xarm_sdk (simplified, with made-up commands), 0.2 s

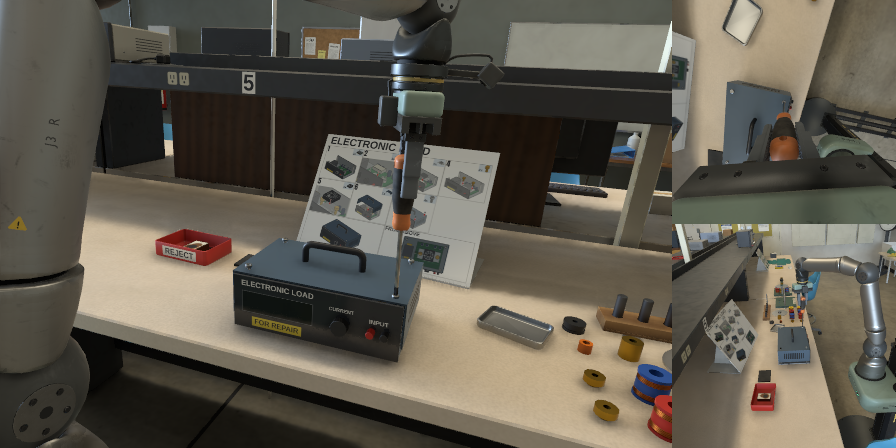R 386 -282 264, 0 0 -100, -95 -30 0, 31. Base. Camera -194 -362 388, 91 28 -30, 31 -95 6
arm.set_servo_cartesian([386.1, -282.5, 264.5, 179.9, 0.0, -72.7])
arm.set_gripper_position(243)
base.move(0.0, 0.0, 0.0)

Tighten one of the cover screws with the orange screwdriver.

arm.set_servo_cartesian([386.9, -283.7, 262.5, 179.9, 0.0, -102.2])
arm.set_gripper_position(169)
base.move(-0.1, 0.0, 0.0)
